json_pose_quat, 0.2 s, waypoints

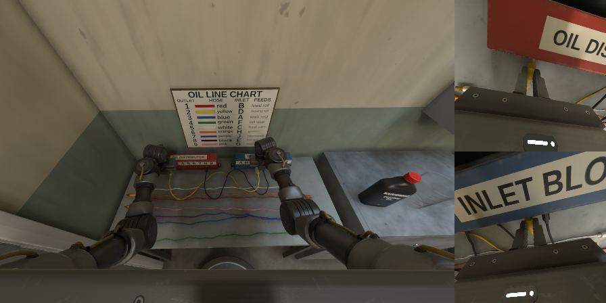R 595 -167 39, 3 0 -100, 2 -100 0, 12. L 584 307 40, 17 0 -99, 2 -100 0, 12. Base. Head 0 50. Camera 126 0 771, 64 0 -77, 0 -100 0
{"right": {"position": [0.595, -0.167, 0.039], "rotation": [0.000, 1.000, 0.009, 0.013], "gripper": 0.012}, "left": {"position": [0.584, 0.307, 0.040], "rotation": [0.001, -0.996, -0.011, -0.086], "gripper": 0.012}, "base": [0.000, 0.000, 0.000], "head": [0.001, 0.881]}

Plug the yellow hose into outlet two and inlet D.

{"right": {"position": [0.607, -0.166, 0.039], "rotation": [0.001, 1.000, 0.009, 0.008], "gripper": 0.000}, "left": {"position": [0.596, 0.308, 0.040], "gripper": 0.000}}
